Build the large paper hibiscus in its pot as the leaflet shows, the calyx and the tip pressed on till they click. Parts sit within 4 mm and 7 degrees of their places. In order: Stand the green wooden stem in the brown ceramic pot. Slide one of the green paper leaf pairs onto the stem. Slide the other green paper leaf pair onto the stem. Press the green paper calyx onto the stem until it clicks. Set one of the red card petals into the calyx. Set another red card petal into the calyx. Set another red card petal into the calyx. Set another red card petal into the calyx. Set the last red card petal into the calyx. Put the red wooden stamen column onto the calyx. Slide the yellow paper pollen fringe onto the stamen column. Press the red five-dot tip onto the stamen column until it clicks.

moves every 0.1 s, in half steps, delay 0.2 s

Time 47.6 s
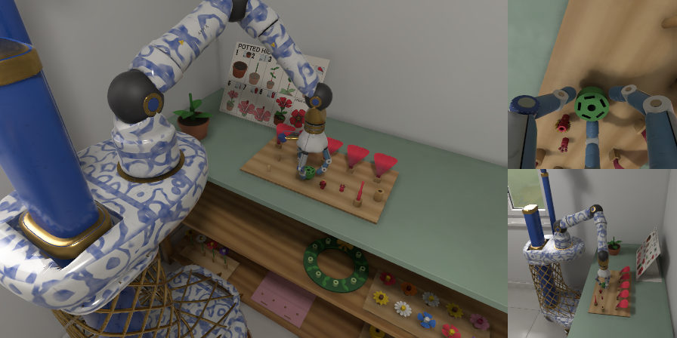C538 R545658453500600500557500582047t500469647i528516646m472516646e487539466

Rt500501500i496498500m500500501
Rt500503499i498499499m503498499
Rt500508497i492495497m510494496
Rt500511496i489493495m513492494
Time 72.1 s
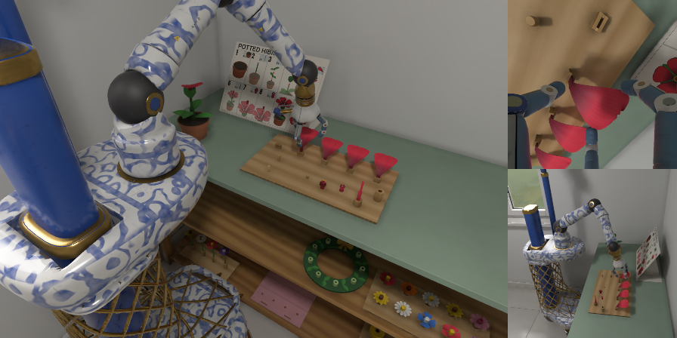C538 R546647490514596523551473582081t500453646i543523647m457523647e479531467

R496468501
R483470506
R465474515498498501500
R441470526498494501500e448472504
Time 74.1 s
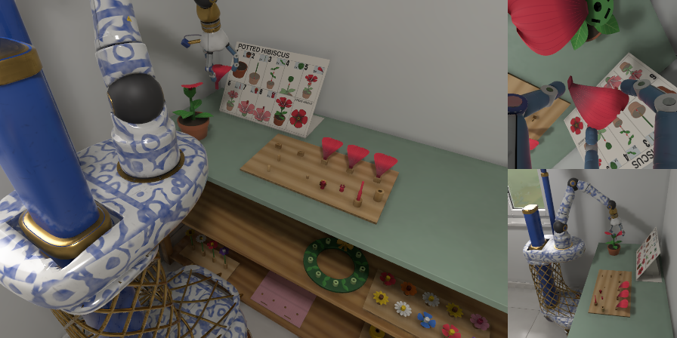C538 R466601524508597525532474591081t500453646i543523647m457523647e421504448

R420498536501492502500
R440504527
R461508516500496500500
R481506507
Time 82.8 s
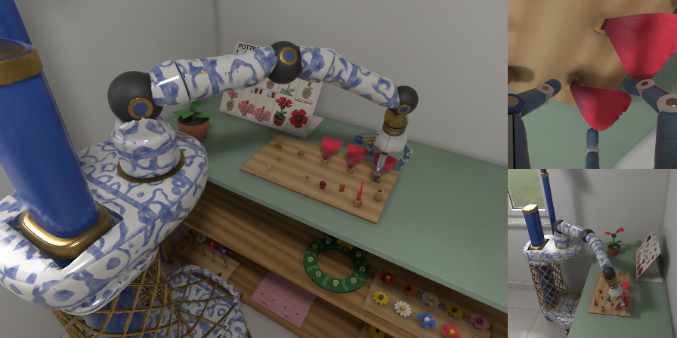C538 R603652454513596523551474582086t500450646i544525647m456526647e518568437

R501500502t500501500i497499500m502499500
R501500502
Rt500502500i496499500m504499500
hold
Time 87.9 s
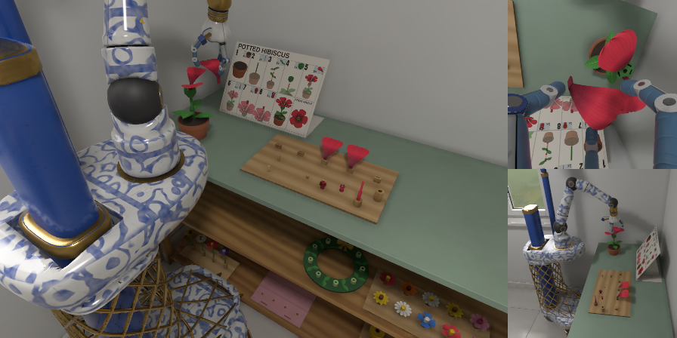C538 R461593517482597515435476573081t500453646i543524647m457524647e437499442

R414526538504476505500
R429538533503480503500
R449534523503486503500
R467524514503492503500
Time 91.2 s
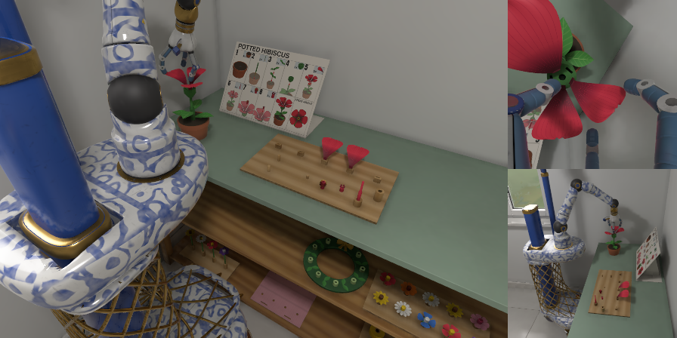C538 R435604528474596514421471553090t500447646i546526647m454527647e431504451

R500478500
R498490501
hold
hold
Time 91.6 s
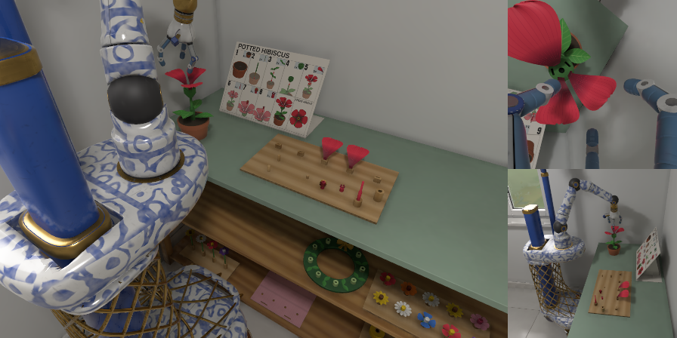C538 R435599528474596514421471553090t500447646i546526647m454526647e431503449

hold
R520498490500506500500
R542498480499512498500
R564494472497520497500
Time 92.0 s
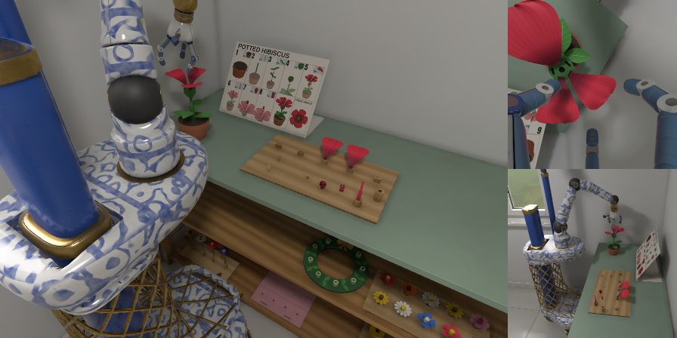C538 R437598527475596514422471555090t500447646i546526647m454527647e431502448

R581496466495524498500
R594506461495528498500
R600516459495530498500
R601520456495530498500e517502505
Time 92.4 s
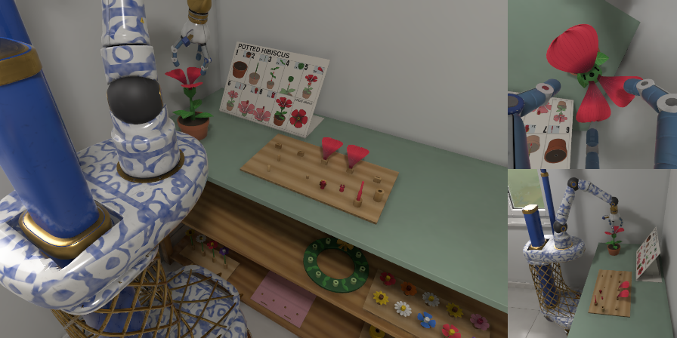C538 R454598520479596516432474569090t500447646i546526647m454527647e436500445

R599524457496530495500
R598528459496530495500
R600532459497530497500
R598534459497528497500
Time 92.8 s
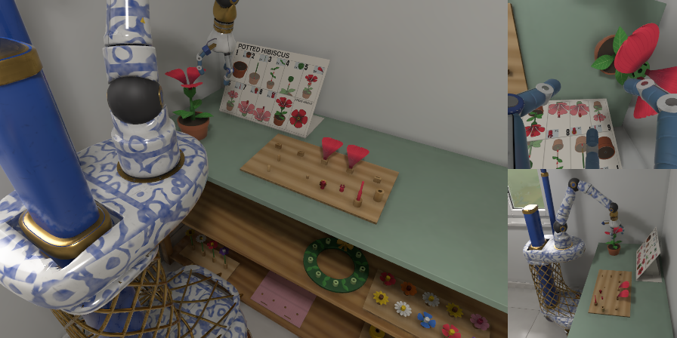C538 R476604511484597517450477583090t500447646i546526647m454526647e441501447

R596534460499528496500
R597534457499530496500e534522528
R597536457499530496500
R598536459499530496500
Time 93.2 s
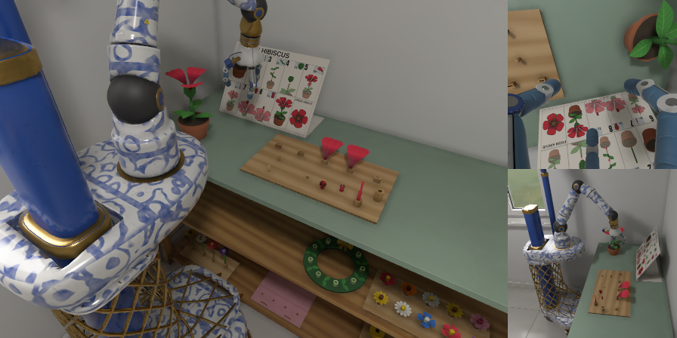C538 R499612502490598519469479593090t500447646i546526647m454526647e449505452

R598534459499530496500
R598534459500530496500
R596534460501530497500e555536522
R598534459501530497500e558540519
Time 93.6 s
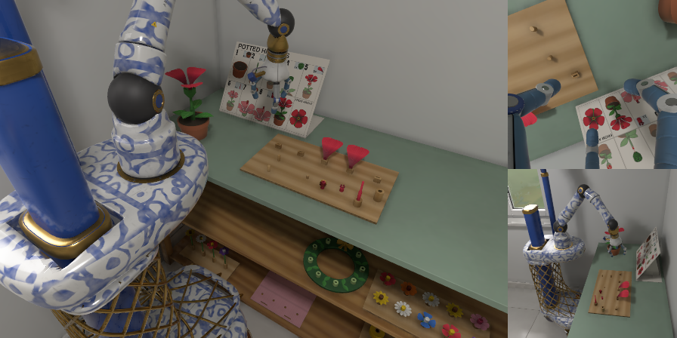C538 R521620493496598520491480598090t500447646i546526647m454526647e461511457

R598536459501528497500e562540511
R597536457503528497500e564542506
R595534458503530497500e563544502
R598534459503530497500e565548497
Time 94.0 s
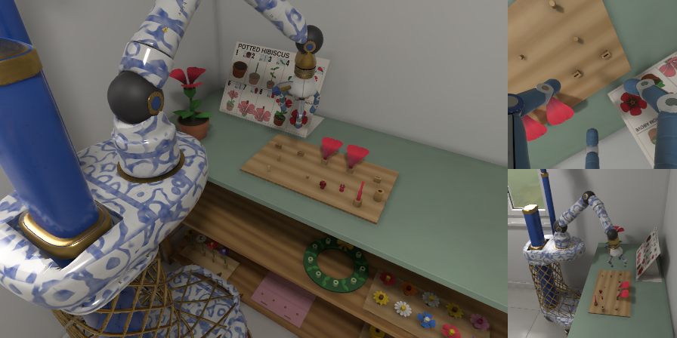C538 R543628483501598521512479597090t500447646i546526647m454526647e475521461

R599534461505530496500e566552493
R600534459505530496500
R596534460505528496500
R589532463506528498500
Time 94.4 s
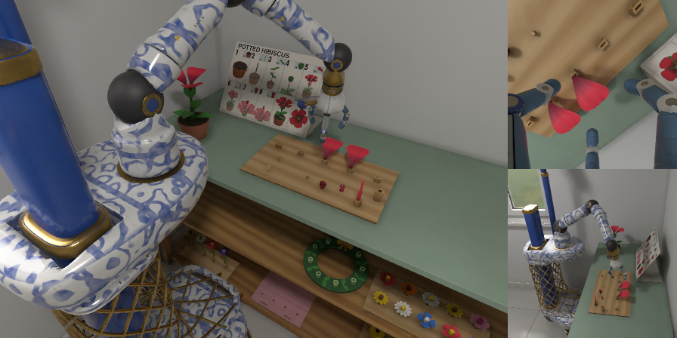C538 R565636474507597522534477591090t500447646i546526647m454526647e490533459

R580528468504524499500
R560520478503518497500
R538512486503512497500
R519504493
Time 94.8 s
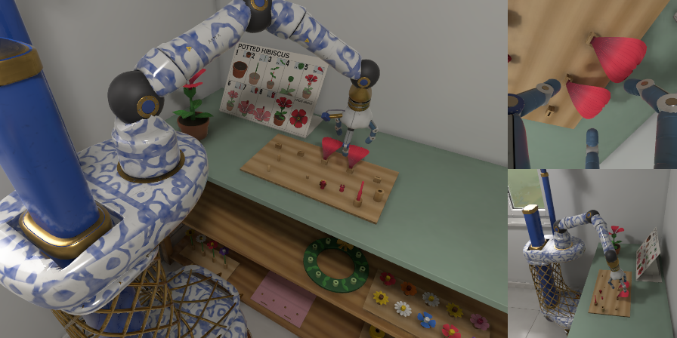C538 R581642467510597523548475584090t500447646i546526647m454526647e500543455

R506502498501502497500
hold
hold
hold
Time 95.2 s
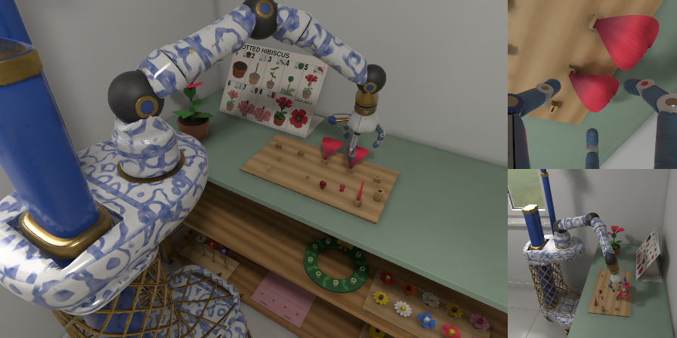C538 R584643466513596524551473582090t500447646i546526647m454526647e503546453

hold
R497520497e502512506
R493540492500498500500e503520508
R495540491e507518502
R495530493
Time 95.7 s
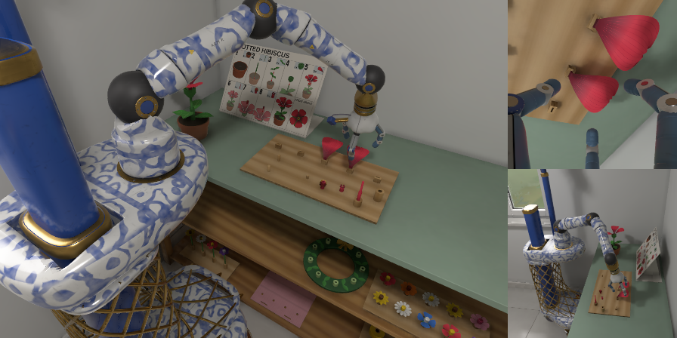C538 R584646466513596524551473582090t500447646i546526647m454526647e504548454

R499518498
R501510504
R505504507
R505500509t500503500i498499500m502499500
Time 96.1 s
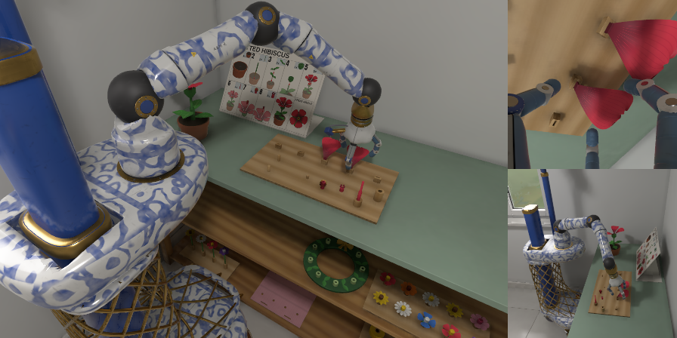C538 R583652465513596524550473582090t500447646i546526647m454526647e505550453

R505498509t500505500i496498500m504498500
Rt500505500
R501500504t500504500i496498500m504498500
Rt500501500
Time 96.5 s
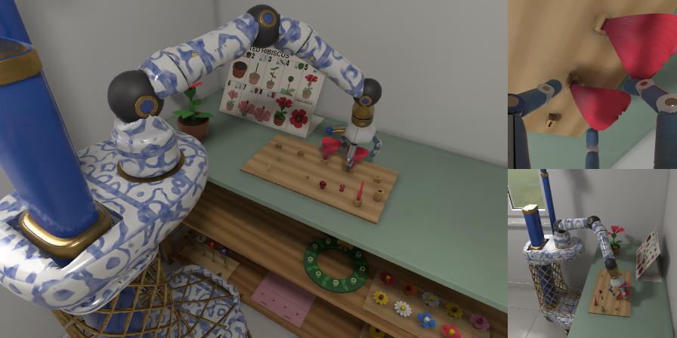C538 R584652467513596524550473582085t500451646i544525647m456525647e505552454

R501500502
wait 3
R499498498
R499496496
R499494496
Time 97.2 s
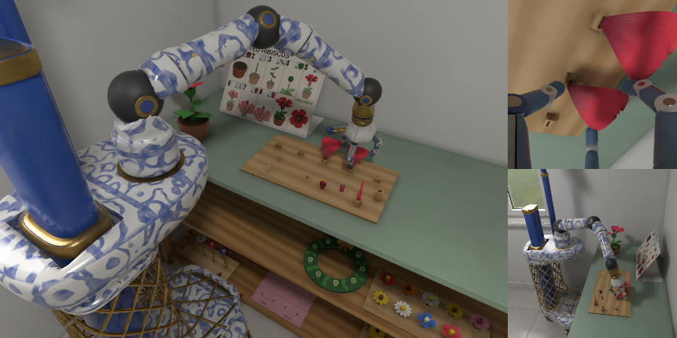C538 R585652467513596524550473582082t500452646i543524647m457524647e505552454

R499492498
R500490500
R500490500
hold
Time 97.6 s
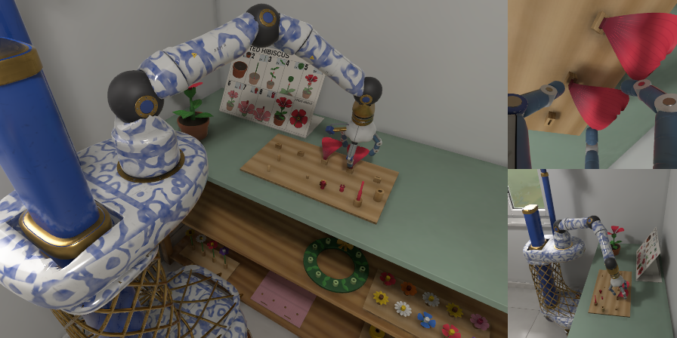C538 R584651466513596524551473582082t500452646i543524647m457524647e505551454

hold
hold
R500494500
R500488500
R500482500
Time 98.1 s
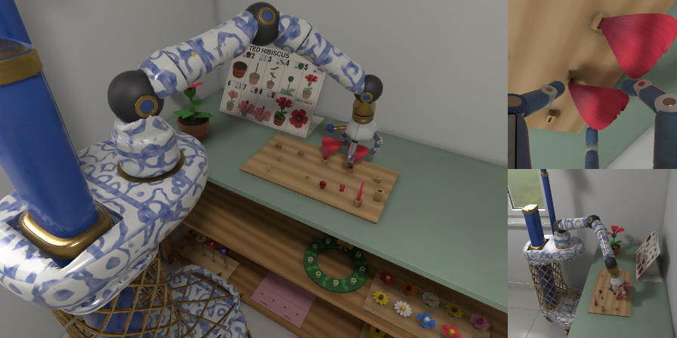C538 R584650466513596524550473582082t500452646i543524647m457524647e505550453

R500478500
R500470500
R496466501
R480474510498504501500
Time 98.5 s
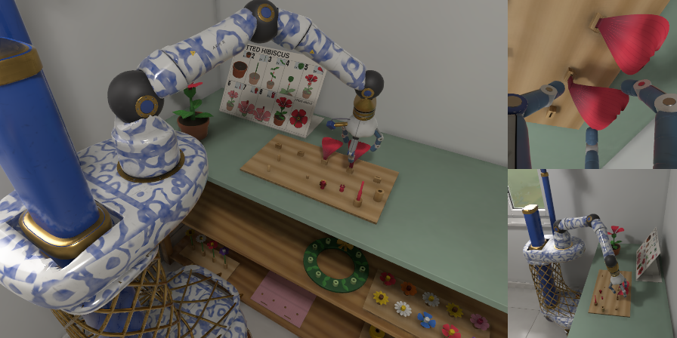C538 R584646466513596524551473582082t500452646i543524647m457524647e504548453

R461478516498508501500
R440474527499512503500e448456532
R423468533499516503500e431448538
R410464540499520503500e418444537
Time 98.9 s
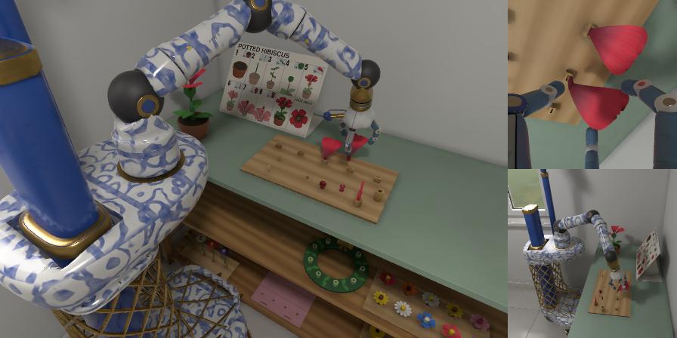C538 R578639469514596523554474580082t500452646i543524647m457524647e496539458

R406460541499522503500
R403460543497520503500
R401460543497520503500
R403460543499522503500e402460517
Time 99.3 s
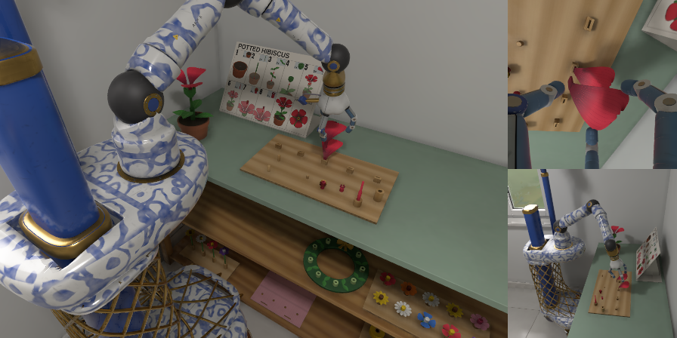C538 R562632476516596521564474572082t500452646i543524647m457524647e482529463

R403460543499522503500e399466514
R403460543498520501500e400470507
R403462543498520501500
R403462544499522503500
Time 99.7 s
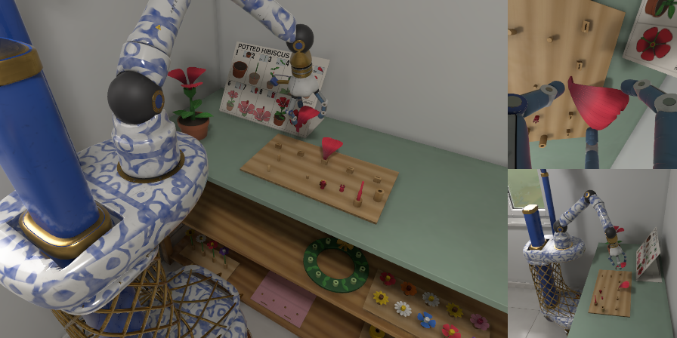C538 R537622487519597517576475559082t500452646i543524647m457524647e454517466

R405460544499522503500
R405460542498520501500e399496493
R403460543498520501500e398504491
R403460544498520501500e403508487
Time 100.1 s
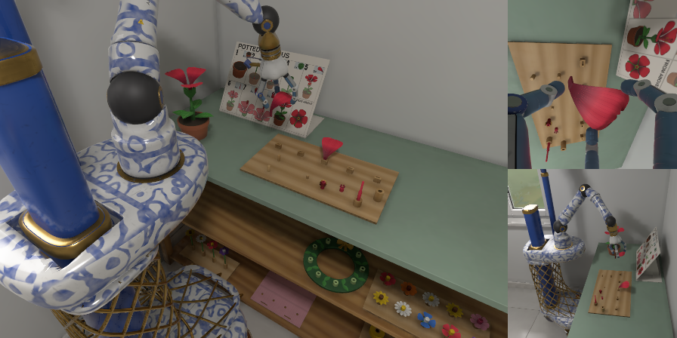C538 R516613496521597514585475546082t500452646i543524647m457524647e432513464

R403460544498522501500e409512485
R403460544500522500500e413516483
R403460544500522500500e416522482
R405462544499520498500e425526483
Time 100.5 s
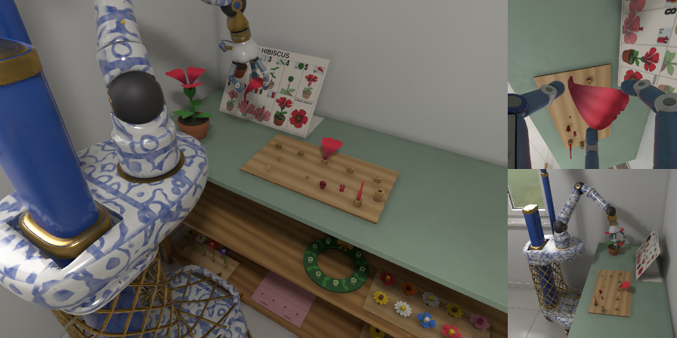C538 R494604505523597510591475532082t500452646i543524647m457524647e412515460

R403460544499520498500e430528483
R402462545500522500500e438530487
R405470544500522500500e447532490
R415496540502518499500e456536497
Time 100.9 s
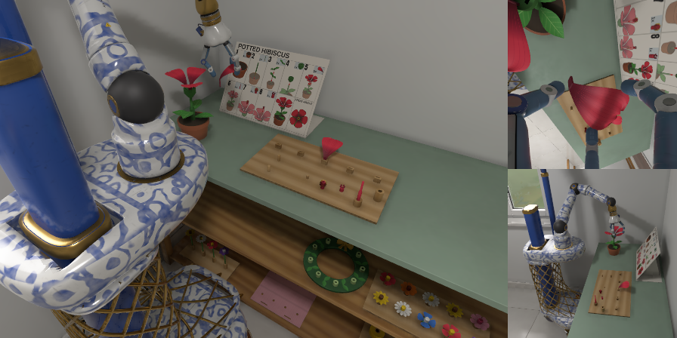C538 R473596515526596507595474517082t500452646i543524647m457524647e396521456

R429524533502514499500
R453534522500510500500
R473530512500506500500
R489518504
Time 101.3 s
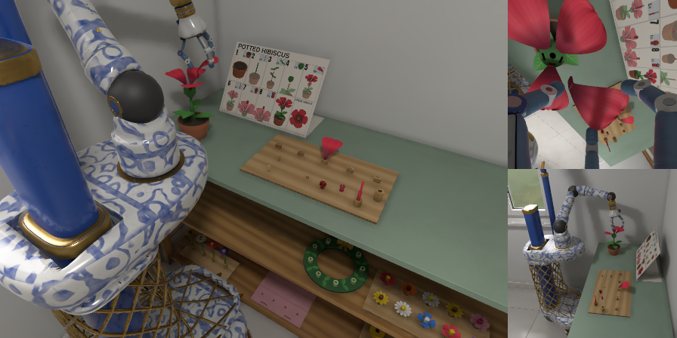C538 R455597522527596504596473505082t500452646i543524647m457524647e388529456

R496506501
hold
hold
R502510499
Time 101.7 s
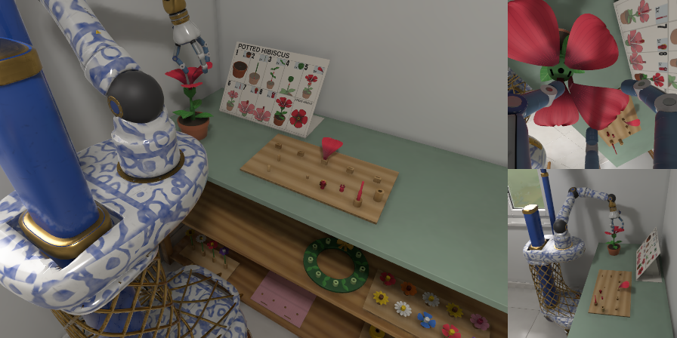C538 R453600523527596504596473503082t500452646i543524647m457524647e387530456

R502522499499500498500
R500522500
R500516500
R500514500
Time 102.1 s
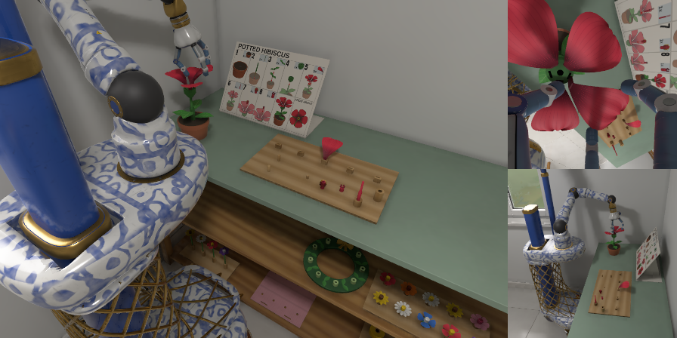C538 R453604523528596503596472503082t500452646i543524647m457524647e387532457

R500516500
R497518499
R497518499
hold
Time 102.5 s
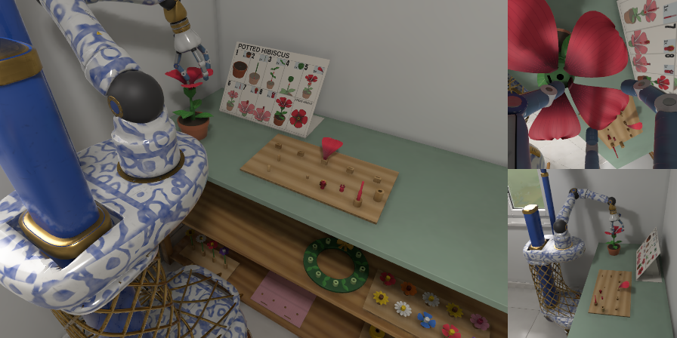C538 R453608523528596504596472503082t500452646i543524647m457524647e386533458

R500504500
hold
hold
Ri498500500
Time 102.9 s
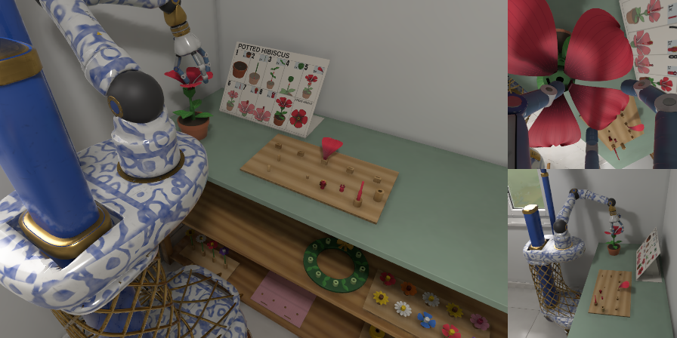C538 R453609523528596504596472503082t500452646i543524647m457524647e386533458

Rt500499500i499500500m501500500
Rt500497500i501502500m499501500
Rt500495500i502502500m498502500
Ri502502500
hold
R500496500
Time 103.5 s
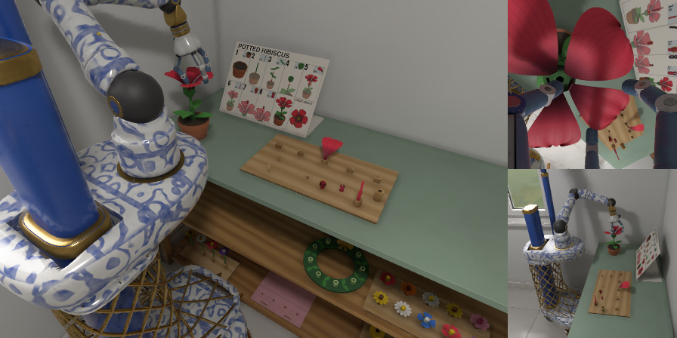C538 R453609523528596504596472503085t500450646i544525647m456525647e386533458

R500490500
R500480500
R500468500e500494494
R499462498
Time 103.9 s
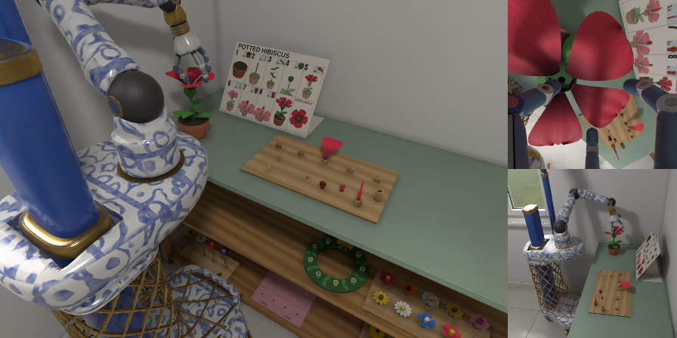C538 R453608523528596504596472503088t500448646i545526647m455526647e386532457

R500464500
R500470500
R502484499
hold
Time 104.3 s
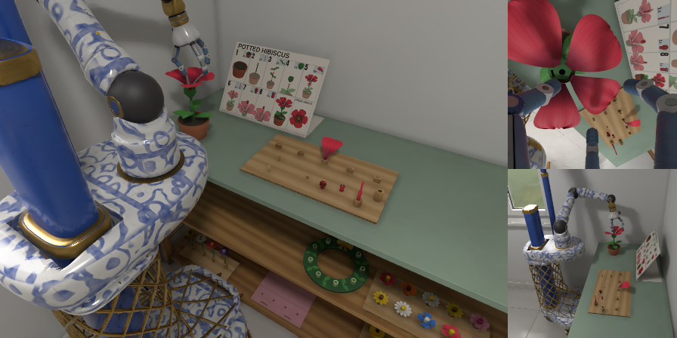C538 R452600523528596504596472503089t500448646i545526647m455526647e387530456

hold
hold
hold
R519498493500494500500
R542496482500490500500
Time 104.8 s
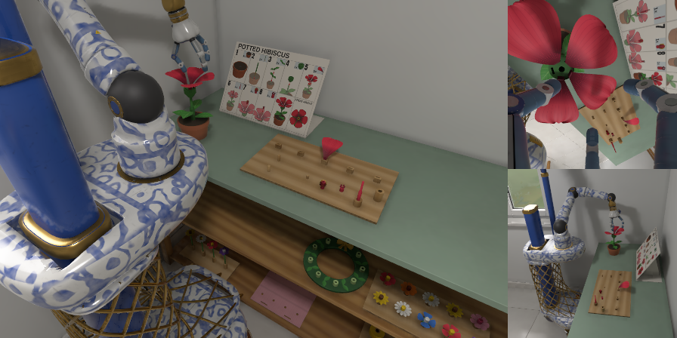C538 R453599523528596504596472503089t500448646i545526647m455526647e387530456

R567492473499484503500
R584494467499480503500e543464507
R594502461499476503500e550466509
R598514459498474501500
